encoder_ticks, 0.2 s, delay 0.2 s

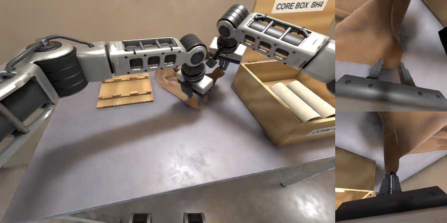R joints 83 30 -79 75 53 -88 -105, 625 -227 96, 42 -26 -87, 54 84 0, 5. L joints 85 0 -92 70 80 -71 23, 500 -106 36, 18 -21 -96, -75 -66 0, 41. Torso joints 376. Base. Head 0 49. Camera 118 0 397, 66 0 -75, 0 -100 0
2992,2392,1152,2898,2653,1049,855,5,3020,2050,1000,2848,2961,1238,2308,41,376,0,0,2048,2047,2602

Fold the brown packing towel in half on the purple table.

2992,2392,1152,2898,2653,1048,856,4,3013,2043,998,2838,2954,1247,2307,41,376,0,0,2048,2047,2602
